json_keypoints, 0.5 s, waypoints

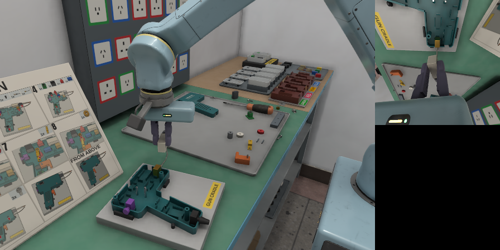R 530 275 110, -1 0 -100, 89 46 -1, 16. Base. Camera 200 674 414, 48 -75 -46, -84 -55 1
{"arm": {"points": [530.9, 275.5, 230.4, 514.4, 267.2, 110.5, 546.0, 283.6, 110.3]}, "base": [0.0, 0.0, 0.000]}

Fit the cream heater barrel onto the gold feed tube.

{"arm": {"points": [554.1, 318.5, 211.1, 539.2, 315.1, 91.2, 567.6, 321.8, 91.1]}}
